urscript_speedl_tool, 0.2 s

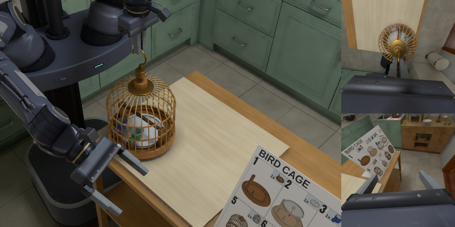R -66 801 562, 78 50 -38, -43 0 -90, 110. L -65 738 998, 0 100 0, -66 0 -75, 5. Base. Camera 1115, 2 71 71, 100 -3 0

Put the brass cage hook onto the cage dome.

speedl(in_tool([0.000, 0.000, 0.000, 0.00, 0.00, 0.00]), a=5) # right
rq_move(0) # right
speedl(in_tool([0.001, 0.000, 0.013, 0.00, 0.00, 0.00]), a=5) # left
rq_move(255) # left
set_base([0.000, 0.000, 0.00])
